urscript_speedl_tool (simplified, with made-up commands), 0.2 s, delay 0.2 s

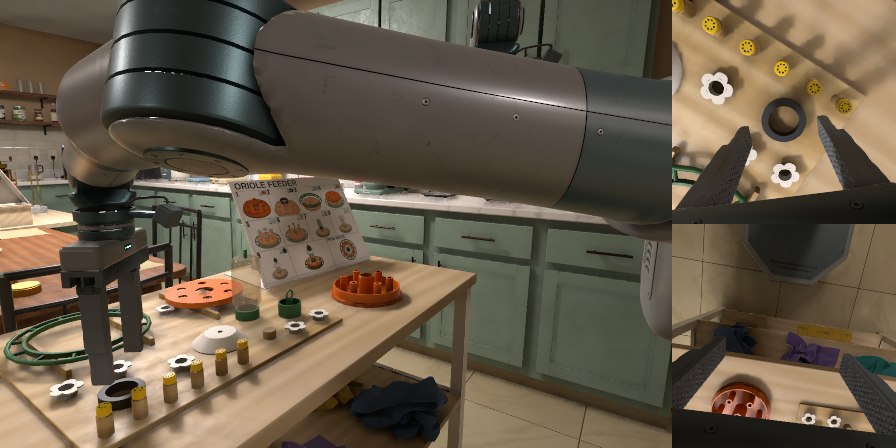R 262 46 704, 0 100 0, -58 0 -81, 128. L -290 267 505, 0 100 0, 5 0 -100, 74. Base. Camera 1154, 0 17 99, 100 0 0

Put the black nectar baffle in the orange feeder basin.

right: speedl(in_tool([0.000, 0.000, 0.000, 0.00, 0.00, 0.00]), a=5)
right: rq_move(0)
left: speedl(in_tool([-0.001, 0.001, 0.001, 0.00, 0.02, 0.00]), a=5)
left: rq_move(107)
set_base([0.000, 0.000, 0.00])
